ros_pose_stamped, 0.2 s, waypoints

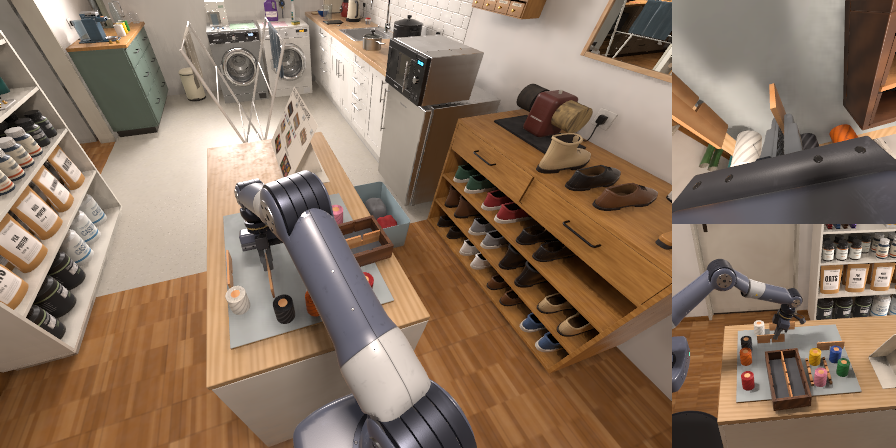R 571 172 67, -36 0 -93, -1 -100 0, 5. Base. Camera 20 131 748, 68 -21 -70, -29 -96 0
pose: {position: {x: 0.5715, y: 0.1716, z: 0.0674}, orientation: {x: 0.983, y: -0.003, z: -0.182, w: 0.001}}
gripper: {position: 0.0051}
base: {forward: 0.0000, left: 0.0000, turn_left: 0.000}

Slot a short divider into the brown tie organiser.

pose: {position: {x: 0.5680, y: 0.1925, z: 0.0587}, orientation: {x: 0.979, y: -0.002, z: -0.203, w: -0.003}}
gripper: {position: 0.0004}
base: {forward: -0.0001, left: 0.0001, turn_left: 0.000}
